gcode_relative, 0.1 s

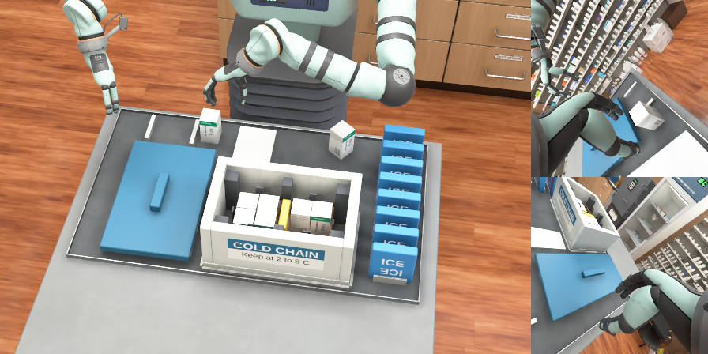R 453 -347 206, 0 0 -100, 90 44 0, 48, tips 13 9 104, 18 69 105, 3 69 105. L 352 -107 142, 15 1 -99, -7 100 0, 51, tips 12 -7 105, 18 -71 106, 4 -71 106. Base. Camera 1768 199 1579, -64 -10 -76, -15 99 0

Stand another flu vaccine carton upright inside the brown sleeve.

T1 G91 G1 X0.1 Y-0.5 Z-0.6 A-0.3 B-0.2 C-0.3 S47.7
T2 G91 G1 X-2.5 Y-15.5 Z-7.0 A0.3 B-0.3 C-1.9 S51.8
